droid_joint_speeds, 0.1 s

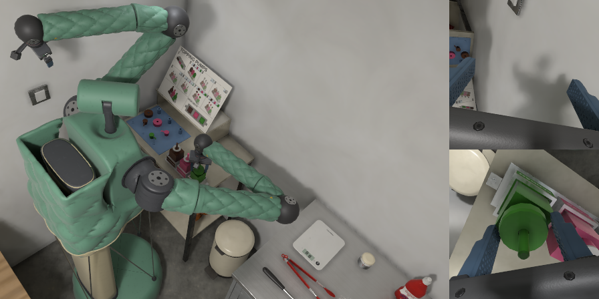R joints 76 44 -97 137 -109 86 51, 474 -96 121, 0 0 -100, -69 72 0, 61. L joints 134 -14 9 137 -148 -96 -158, 8 362 749, 23 51 -83, -12 86 50, 110. Torso joints 752. Base. Camera -418 -879 1713, 52 38 -76, 72 -68 15

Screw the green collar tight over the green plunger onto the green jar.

[0.22, -0.03, -0.25, -0.01, 0.04, -0.17, -2.00, 0.44, 0.00, 0.00, 0.00, 0.00, 0.00, 0.00, 0.00, 0.00, 0.003, 0.000, 0.000, 0.00]
